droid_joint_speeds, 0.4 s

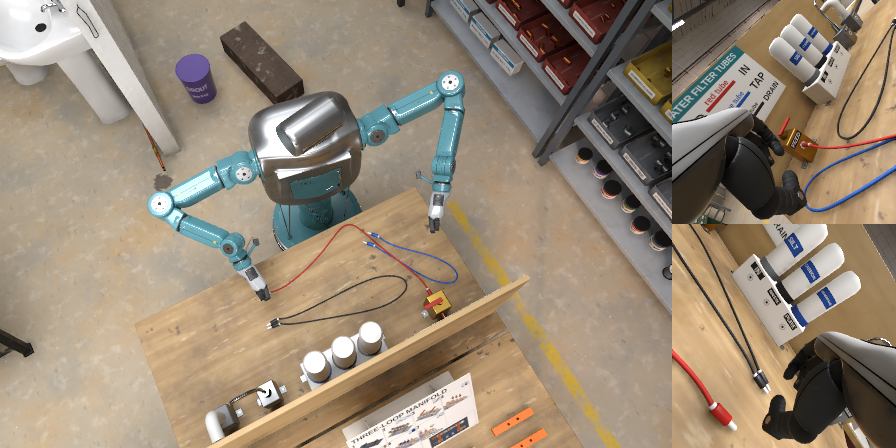R joints 46 85 -43 136 37 -49 43, 500 -313 89, 33 -9 -94, 89 36 27, 14, tips 17 27 107, 18 67 108, 6 44 75. L joints 39 110 -30 132 79 -20 17, 479 339 179, 36 -5 -93, -81 47 -34, 14, tips 18 -27 106, 17 -67 108, 6 -43 74. Torso joints 201. Base. Camera 1042 -140 1897, -37 8 -93, 30 95 -3

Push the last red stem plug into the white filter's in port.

[-0.01, 0.01, 0.00, -0.02, 0.01, 0.03, -0.01, 0.86, 0.000, 0.000, 0.000, 0.000, 0.000, 0.000, 0.000, 0.000, 0.000, -0.01, -0.04, 0.04, 0.00, -0.04, -0.05, 0.04, 0.86, 0.000, 0.000, 0.000, 0.000, 0.000, 0.000, 0.000, 0.000, 0.000, 0.000, -0.095, 0.164, 0.006]
